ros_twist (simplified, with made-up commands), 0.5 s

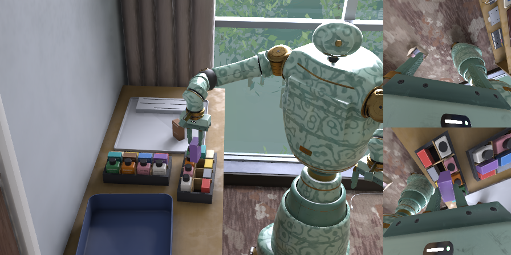R 517 -256 204, 0 1 -100, 51 -86 -1, 30. L 284 357 217, 0 0 -100, 0 -100 0, 110. Base. Camera 1547 914 1352, -54 -62 -57, -76 65 0

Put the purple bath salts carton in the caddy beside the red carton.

right_twist: {linear: {x: 0.089, y: 0.123, z: -0.040}, angular: {x: -0.01, y: 0.00, z: 0.39}}
right_gripper: {position: 0.027}
left_twist: {linear: {x: 0.000, y: 0.000, z: 0.000}, angular: {x: 0.00, y: 0.00, z: 0.00}}
left_gripper: {position: 0.110}
cmd_vel: {linear: {x: 0.000, y: 0.000}, angular: {z: 0.000}}
